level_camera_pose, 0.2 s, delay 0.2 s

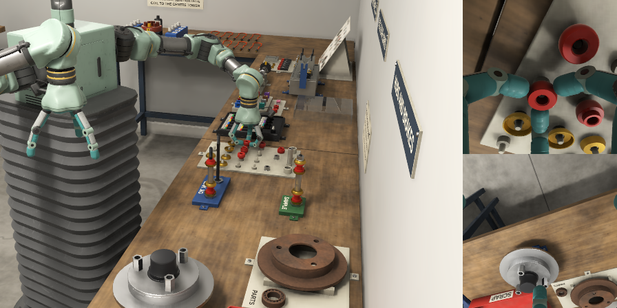R -356 492 1138, 0 100 0, 88 0 47, 142, tips 0 -82 147, 71 41 147, -71 41 147. L 78 765 1814, 0 100 0, 73 0 -68, 25, tips 0 22 132, 17 -10 131, -17 -10 131. Base. Camera 776, 1 40 91, 100 -3 0
R411623534500600500588500547142t500500500i500500500m500500500 L520691704500600500573500432025t500500500i500500500m500500500 B500500500

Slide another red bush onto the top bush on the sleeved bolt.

L520691703500600500573500432032t500502501i503498502m496498502
